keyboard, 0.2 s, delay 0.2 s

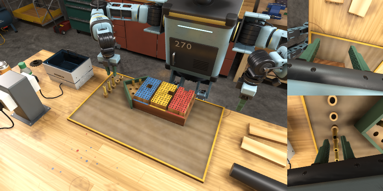R -192 677 858, 1 100 0, 95 -1 -31, 28. L 411 614 569, -1 100 1, -45 0 -89, 70. Base. Camera 800, -1 71 71, 100 2 0

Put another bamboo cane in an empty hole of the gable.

R> f13
